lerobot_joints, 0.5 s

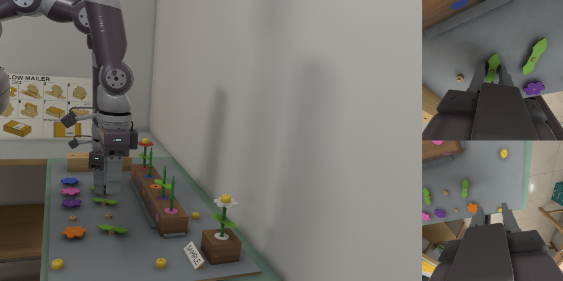R joints 9 24 35 107 -1 13 -9, 372 -241 183, 0 0 -100, 0 -100 0, 40. L joints -12 57 33 89 -2 2 -16, 390 121 29, 0 0 -100, -49 -87 0, 34. Torso joints 865. Base. Camera 268 -1025 491, 36 90 -25, 93 -35 10
{"right_j1.pos": 9.3, "right_j2.pos": 24.4, "right_j3.pos": 35.4, "right_j4.pos": 107.3, "right_j5.pos": -0.7, "right_j6.pos": 13.0, "right_j7.pos": -8.6, "right_grip.pos": 43, "left_j1.pos": -11.6, "left_j2.pos": 56.8, "left_j3.pos": 32.7, "left_j4.pos": 88.6, "left_j5.pos": -2.0, "left_j6.pos": 1.9, "left_j7.pos": -15.6, "left_grip.pos": 36, "t1.pos": 865.5, "forward.pos": 0.0, "left.pos": 0.0, "turn_left.pos": 0.0}

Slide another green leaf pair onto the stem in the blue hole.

{"right_j1.pos": 9.3, "right_j2.pos": 24.3, "right_j3.pos": 35.5, "right_j4.pos": 107.3, "right_j5.pos": -0.7, "right_j6.pos": 13.0, "right_j7.pos": -8.6, "right_grip.pos": 43, "left_j1.pos": -11.8, "left_j2.pos": 54.7, "left_j3.pos": 32.8, "left_j4.pos": 90.2, "left_j5.pos": -2.0, "left_j6.pos": 2.4, "left_j7.pos": -15.5, "left_grip.pos": 0, "t1.pos": 865.5, "forward.pos": 0.1, "left.pos": -0.1, "turn_left.pos": 0.0}
